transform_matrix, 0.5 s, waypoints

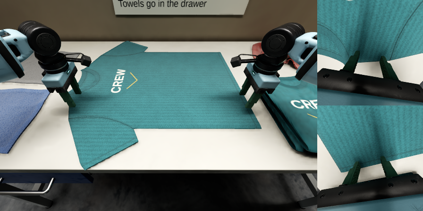R 597 -312 836, -1 1 -100, 100 -5 -1, 54. L 598 298 840, 0 0 -100, -100 -4 0, 54. Base. Head 0 48. Camera 222 0 1214, 67 0 -74, 0 -100 0
right matrix: 0.053 0.999 -0.008 0.597 0.999 -0.053 0.006 -0.312 0.006 -0.008 -1.000 0.836; gripper: 0.054
left matrix: 0.043 -0.999 0.002 0.598 -0.999 -0.043 0.004 0.298 -0.004 -0.002 -1.000 0.840; gripper: 0.054
base: 0.000 0.000 0.000
head: 0.000 0.837

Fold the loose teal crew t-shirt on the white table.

right matrix: 0.001 1.000 -0.008 0.599 1.000 -0.001 0.006 -0.316 0.006 -0.008 -1.000 0.816; gripper: 0.050
left matrix: -0.011 -1.000 -0.001 0.600 -1.000 0.011 0.003 0.298 -0.002 0.001 -1.000 0.817; gripper: 0.050
